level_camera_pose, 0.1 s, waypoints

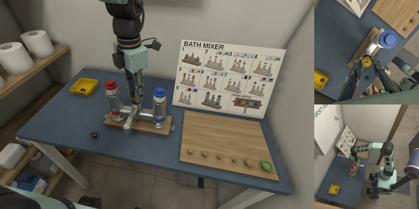R -73 360 406, 0 100 0, 63 0 -78, 33. Base. Camera 528, 1 71 70, 100 -2 0
R482590351500600500563500422033 B500500500

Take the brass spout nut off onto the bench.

R480578350500600500562500421000
